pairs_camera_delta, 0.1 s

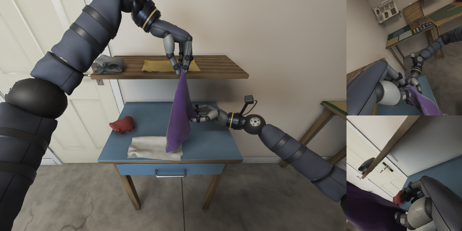R 77 1 541, -97 22 -5, -18 -60 78, 32, tips 15 23 124, 21 70 126, 4 71 125, -12 71 121, -27 73 109. L 25 -132 393, 17 87 45, -97 22 -5, 0, tips 14 -38 125, 21 -51 126, 4 -48 126, -13 -47 122, -27 -49 109. Base. Head 0 38. Camera 1329, 0 -79 -62

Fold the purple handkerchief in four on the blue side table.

R: position x=-3 y=+0 z=+0 rotation rx=+0.0 ry=-0.2 rz=+0.1 grip=+1 thumb thumb_x=+0 thumb_y=+0 thumb_z=+0 index index_x=+0 index_y=+1 index_z=+0 middle middle_x=+0 middle_y=+1 middle_z=+0 ring ring_x=+0 ring_y=+0 ring_z=+0 little little_x=+0 little_y=+0 little_z=+0 | L: position x=+0 y=+0 z=+0 thumb thumb_x=+2 thumb_y=-16 thumb_z=-5 index index_x=-1 index_y=+9 index_z=-4 middle middle_x=+0 middle_y=+4 middle_z=-2 ring ring_x=+0 ring_y=+0 ring_z=+0 little little_x=+0 little_y=+0 little_z=+0 | base forward=+0 left=+0 turn_left=+0.0 | head pan=+0.1 tilt=-0.1
